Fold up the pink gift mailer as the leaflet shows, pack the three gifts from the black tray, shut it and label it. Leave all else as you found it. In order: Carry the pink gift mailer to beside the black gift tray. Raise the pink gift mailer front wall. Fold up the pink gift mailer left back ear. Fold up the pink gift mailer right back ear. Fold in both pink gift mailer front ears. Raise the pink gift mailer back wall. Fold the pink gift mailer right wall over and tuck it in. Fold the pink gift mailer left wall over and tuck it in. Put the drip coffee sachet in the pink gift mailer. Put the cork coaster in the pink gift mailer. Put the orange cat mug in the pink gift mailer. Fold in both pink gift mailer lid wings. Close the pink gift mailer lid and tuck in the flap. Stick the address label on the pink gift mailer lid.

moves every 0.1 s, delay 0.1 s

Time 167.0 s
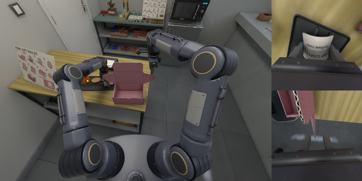C554 R528623379505600500501500600036e557548309 L439677399500600500532500405078e426583329 E500554

L498473498
L490468497
L481468496
L469468494
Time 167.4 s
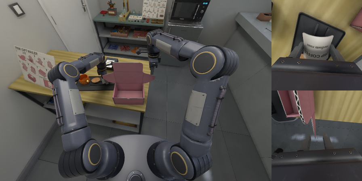C554 R528623379505600500501500600036e557548309 L434664398500600500532500405078e423577325 E500554

L462469490500499500500
L467471479500496500500
L478474468500492500500
L488476458500487500500
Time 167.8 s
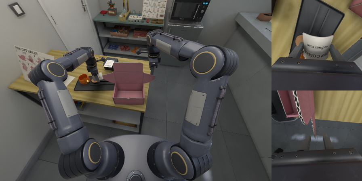C554 R528623379505600500501500600036e557548309 L421652390500600500538500407078e416566315 E500554

L495479452500485500500
L501481451500484500500
L508483454500483500500
L523488463499479500500
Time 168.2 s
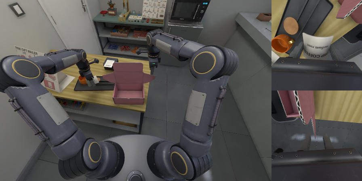C554 R528623379505600500501500600036e557548309 L420645372500600501556501417078e414554303 E500554

L538493471499475500500
L547496477499474500500
L552496479500473500500
L551497484500475500500
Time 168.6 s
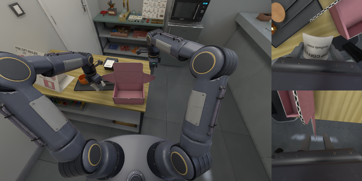C554 R528623379505600500501500600036e557548309 L439642359500600501585501447078e422544293 E500554

L552499489500477500500e517497506
L553501496500481500500
L555502502500484499500
L554503505500485499500
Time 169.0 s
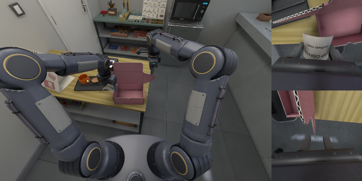C554 R528623379505600500501500600036e557548309 L459642357499600500596501471078e428543296 E500554

L555503505500485500500
L555502505500485500500
L552502504500486499500
L532502502500492499500
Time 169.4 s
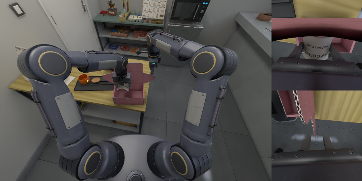C554 R528623379505600500501500600036e557548309 L482644360499600500600501493078e441545304 E500554

L510500500
L500499499
hold
L500499499500500500500
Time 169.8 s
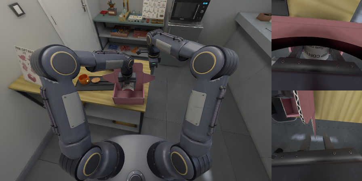C554 R528623379505600500501500600036e557548309 L488644360500600500600500498078e446546306 E500554

hold
L499509500
L499526501
L500539502
L501542502
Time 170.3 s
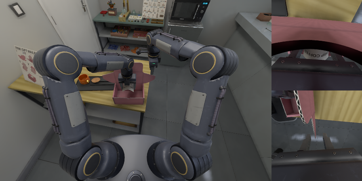C554 R528623379505600500501500600036e557548309 L488649361500600500600500498078e447548309 E500554

L500536501
L499532500
L500527500
L500524499
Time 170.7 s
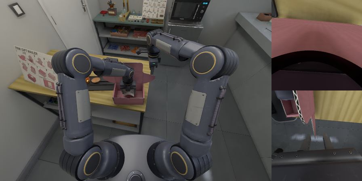C554 R528623379505600500501500600036e557548309 L488667361500600499600500498078e451556317 E500554

L500518499501500500530
L500511499
L500507499
L500506499
